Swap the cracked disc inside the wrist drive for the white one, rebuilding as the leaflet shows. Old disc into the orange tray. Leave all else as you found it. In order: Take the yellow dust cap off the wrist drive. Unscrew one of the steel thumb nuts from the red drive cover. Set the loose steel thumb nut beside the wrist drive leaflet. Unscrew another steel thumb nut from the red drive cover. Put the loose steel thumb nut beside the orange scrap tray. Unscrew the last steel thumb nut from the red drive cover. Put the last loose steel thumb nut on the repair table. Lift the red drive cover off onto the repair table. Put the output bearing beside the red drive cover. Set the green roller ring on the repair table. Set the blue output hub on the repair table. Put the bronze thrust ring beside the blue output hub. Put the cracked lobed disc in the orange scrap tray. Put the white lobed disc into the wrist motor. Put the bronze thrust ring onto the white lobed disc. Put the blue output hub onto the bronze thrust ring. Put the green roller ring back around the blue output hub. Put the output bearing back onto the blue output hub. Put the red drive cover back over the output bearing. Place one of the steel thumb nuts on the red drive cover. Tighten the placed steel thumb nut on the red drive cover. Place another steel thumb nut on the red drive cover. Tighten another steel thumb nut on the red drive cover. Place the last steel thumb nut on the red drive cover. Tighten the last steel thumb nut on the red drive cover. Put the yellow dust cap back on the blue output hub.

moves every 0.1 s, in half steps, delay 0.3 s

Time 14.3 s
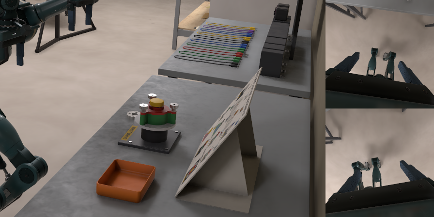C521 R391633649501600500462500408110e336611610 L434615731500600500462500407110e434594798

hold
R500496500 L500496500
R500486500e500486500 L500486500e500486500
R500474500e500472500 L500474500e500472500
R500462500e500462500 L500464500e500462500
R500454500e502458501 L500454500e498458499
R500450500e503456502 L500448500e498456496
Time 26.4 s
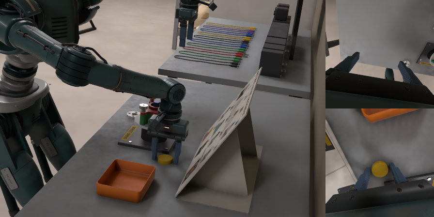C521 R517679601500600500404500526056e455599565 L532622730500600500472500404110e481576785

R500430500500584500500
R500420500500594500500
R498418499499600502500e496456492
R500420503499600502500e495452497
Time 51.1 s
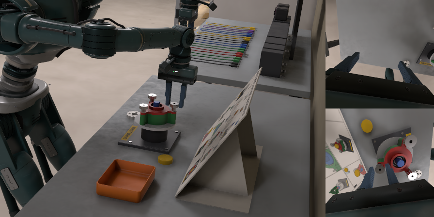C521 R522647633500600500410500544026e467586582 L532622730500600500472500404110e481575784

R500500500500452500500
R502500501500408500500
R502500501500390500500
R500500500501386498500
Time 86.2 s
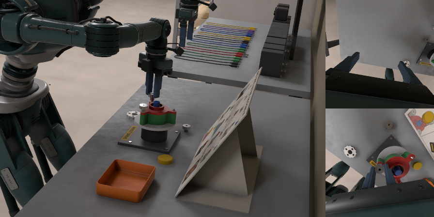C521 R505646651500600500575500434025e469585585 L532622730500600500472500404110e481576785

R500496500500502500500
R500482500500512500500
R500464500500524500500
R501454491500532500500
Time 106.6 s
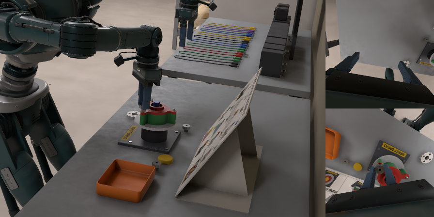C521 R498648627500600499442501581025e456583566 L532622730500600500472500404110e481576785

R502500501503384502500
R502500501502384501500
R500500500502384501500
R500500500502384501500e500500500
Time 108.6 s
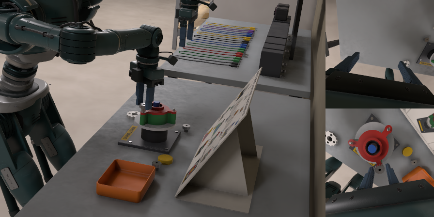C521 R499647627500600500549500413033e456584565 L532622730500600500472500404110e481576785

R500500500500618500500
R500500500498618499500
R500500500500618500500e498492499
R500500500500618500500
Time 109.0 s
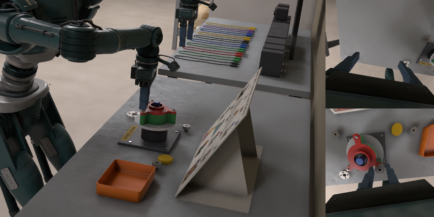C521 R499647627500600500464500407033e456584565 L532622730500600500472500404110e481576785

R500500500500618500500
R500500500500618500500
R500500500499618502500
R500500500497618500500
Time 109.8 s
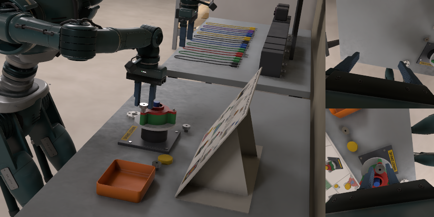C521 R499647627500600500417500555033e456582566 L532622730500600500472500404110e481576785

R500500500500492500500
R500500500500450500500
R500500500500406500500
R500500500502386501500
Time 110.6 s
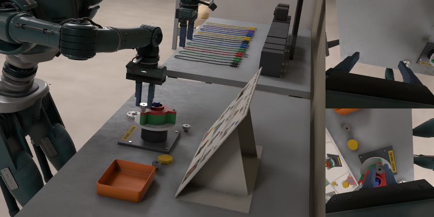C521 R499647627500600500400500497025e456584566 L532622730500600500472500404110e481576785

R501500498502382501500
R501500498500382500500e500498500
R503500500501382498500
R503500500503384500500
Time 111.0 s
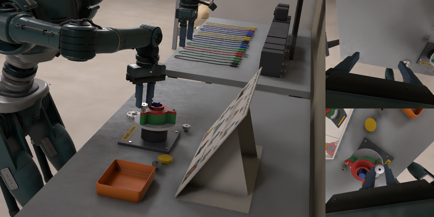C521 R498647627500600500431500428025e456584565 L532622730500600500472500404110e481576785

R502498501503384500500
R500496500500382500500
R500494500500390500500e500496500
R502496501500430500500
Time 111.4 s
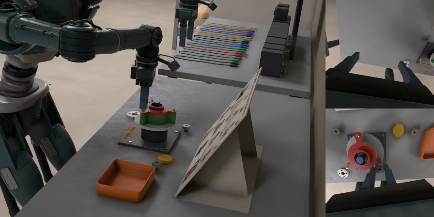C521 R498647627500600501524501403025e456585565 L532622730500600500472500404110e481576785

R502498501501474498500
hold
hold
R500480500500514500500
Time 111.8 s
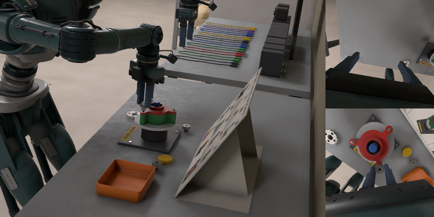C521 R499646627500600500570500428025e456584565 L532622730500600500472500404110e481576785

R498462499500528500500
R490454493500536500500
R483458483499540502500
R467472467499552502500
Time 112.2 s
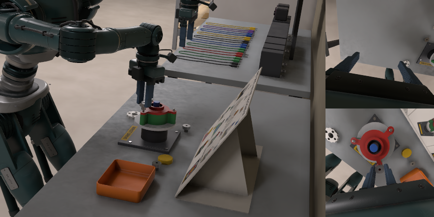C521 R499643627500600500565500424025e455582565 L532622730500600500472500404110e481576785

R450488452499566502500
R436496438500572500500e429492445
R428500429500576500500e414494441
R423502426499578502500e402502441
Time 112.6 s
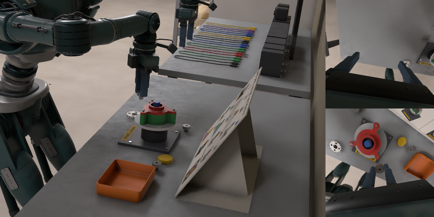C521 R493636622500600500534500406025e448579558 L532622730500600500472500404110e481576785

R423502426499578502500e397508449
R423502426499580502500e388514455
R424508427499584502500e385518465
R435530436499590502500e397524476
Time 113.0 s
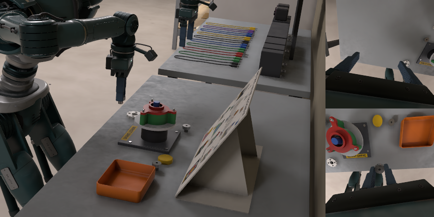C521 R477636606500600500476500403025e427579546 L532622730500600500472500404110e481576785

R447556450499592502500e414526486
R469580468499590502500
R488596486500586500500
R498604496500580500500
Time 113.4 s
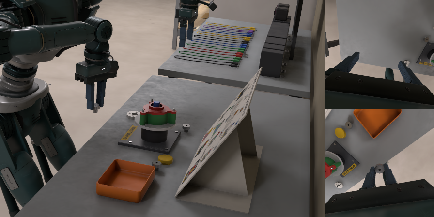C521 R462641591500600500422500438025e404584540 L532621730500600500472500404110e481576785

R501600498498574499500
R500584500498562499500
R500562500500546500500
R500542500500528500500
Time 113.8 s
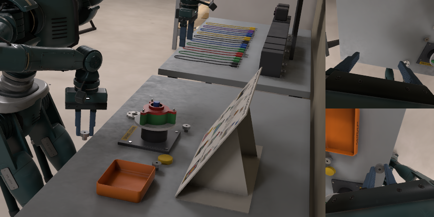C521 R459662588500600500400500496025e404591540 L532622730500600500472500404110e481576785

R500526500
R500512500500502500500
R500504500500500500515
R500500500500500500510
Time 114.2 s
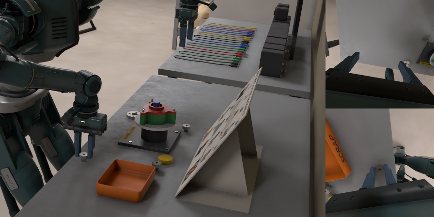C521 R459675588500600500403500526025e407594540 L532622730500600500472500404110e481576785

hold
hold
hold
hold
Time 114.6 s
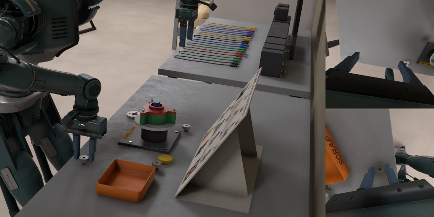C521 R459676588500600500403500526035e407594540 L532622730500600500472500404110e481576785

R500480500
R500458500
R500432500
R500414500
R500402503e486468500 Le499500502
R505400506500496500525
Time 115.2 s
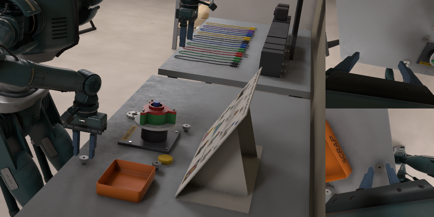C521 R459669588500600500403500526035e404592540 L532622730500600500472500404110e481576785

R522412521500484500500
R538430539500470500500
R558458556499448502500
R570484567500430503500
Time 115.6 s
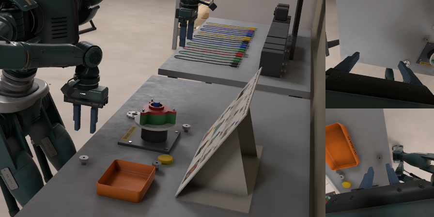C521 R460648589501600500403501524040e405586540 L532622730500600500472500404110e481576785

R574500572502428501500e616484541
R574504572501432498500
R576504573501432498500
R576504573501432498500
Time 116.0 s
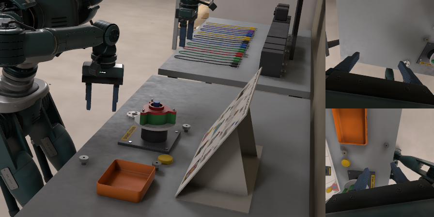C521 R473641602499600500402499482060e428582546 L532622730500600500472500404110e481576785

R574504572501432498500
R576504573501432498500
R574504572501434498500
R569504566501438498500e561498570
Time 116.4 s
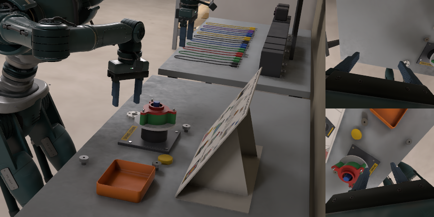C521 R490641618500600500424500435060e449582559 L532622730500600500472500404110e481576785

R553504553501450498500
R538502537501464498500
R520502517500482500500
hold
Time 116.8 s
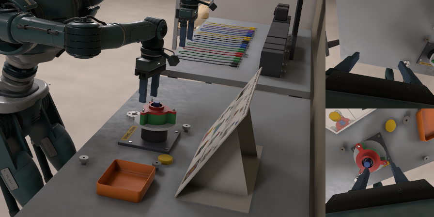C521 R505642634500600500463500407060e462582574 L532622730500600500472500404110e481576785

hold
R500500500
R500502500
R500512500
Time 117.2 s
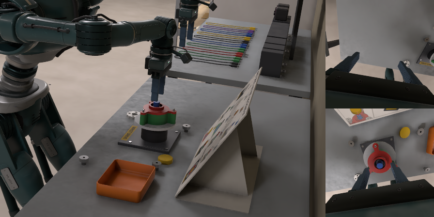C521 R508643637500600500474500403060e464582576 L532622730500600500472500404110e481576785

R500524500
R501530498
R501528498
R500524500
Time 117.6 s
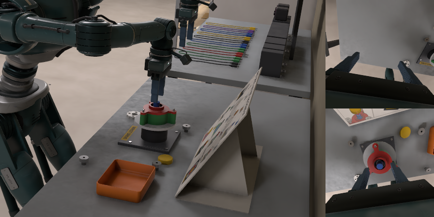C521 R508645637500600500474500403060e464584576 L532622730500600500472500404110e481576785

R500520500
hold
R500504500
R500500500501502498479
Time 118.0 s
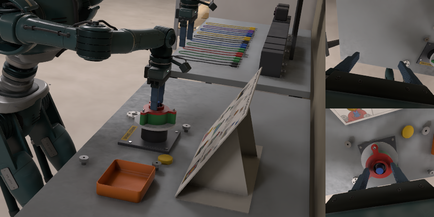C521 R508651637500600500474500403060e464587576 L532622730500600500472500404110e481576785

hold
R500500500500500500500
hold
hold
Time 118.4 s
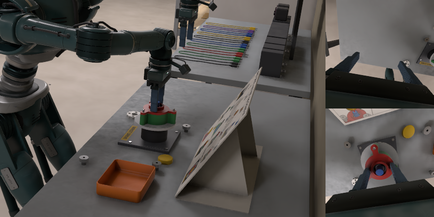C521 R509651637501600500473500404048e464587576 L532622730500600500472500404110e481576785

hold
R499482502
R500462500
R500448497
R494444491
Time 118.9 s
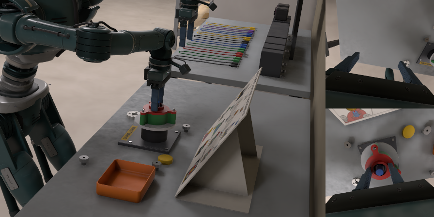C521 R508650637500600500474500404047e464586576 L532622730500600500472500404110e481576785

R481456474
R471472455
R458488431
R447496416
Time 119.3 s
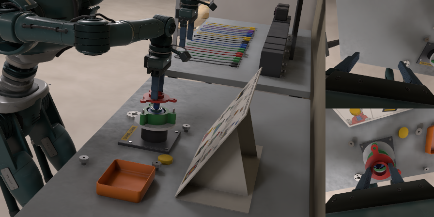C521 R507639634500600500474500404047e462581573 L532622730500600500472500404110e481576785

R442500409
R443506411e418502432
R446528417e420512440
R455554432e434522458
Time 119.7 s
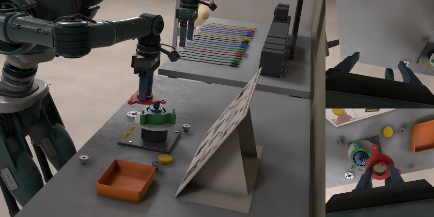C521 R496638617501600500474500404047e448581558 L532622730500600500472500404110e481576785

R472582456 Le500502500
R488598479
R496604495
R498602499
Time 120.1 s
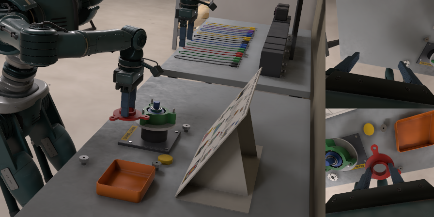C521 R487649602500600500474500404047e434585549 L532622730499600500472500404110e481577785

R502584501
R500564500
R500542500
R500526500
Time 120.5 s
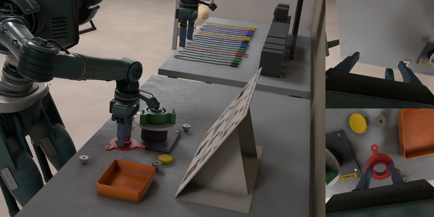C521 R486670602500600500474500403047e436595550 L532622730500600500472500404110e481576785

R500512500
R500504500500500500514
R500502500500500500512
hold
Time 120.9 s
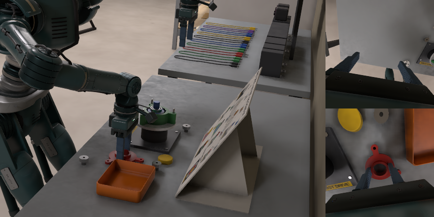C521 R486677602500600500474500403047e436598550 L532622730500600500472500404110e481576785

hold
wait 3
R500480500
R500460500
R500436500
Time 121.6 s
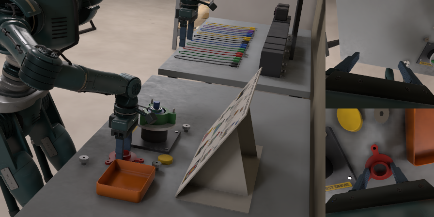C521 R486677602500600500474500403059e436598550 L532622730500600500472500404110e481576785

R500418500
R500408500
R500404503500500500489
R510408517
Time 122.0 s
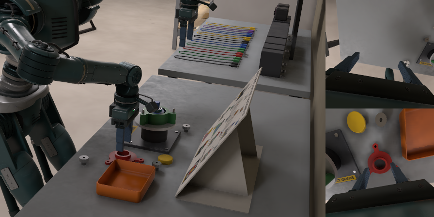C521 R486664602501600500474500403059e435592549 L532622730500600500472500404110e481576785

R522418535
R536448557e558472536
R548476574e577480554
R554496583e579492561
